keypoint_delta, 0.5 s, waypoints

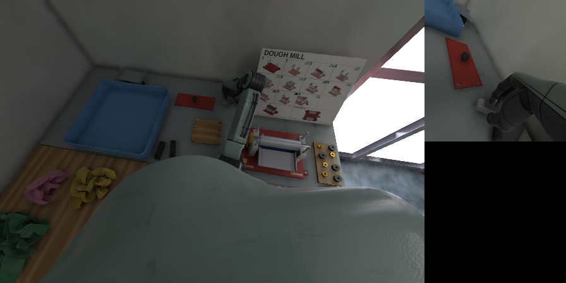R 95 665 595, 6 99 10, -48 -6 88, 20, tips 19 36 149, 31 75 150, 8 76 150, -13 48 79. Base. Camera 1501, 0 89 45, 100 0 0

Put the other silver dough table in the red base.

R429450518501502500488500503t500500500i500501500m500500499r500500500 B500500500
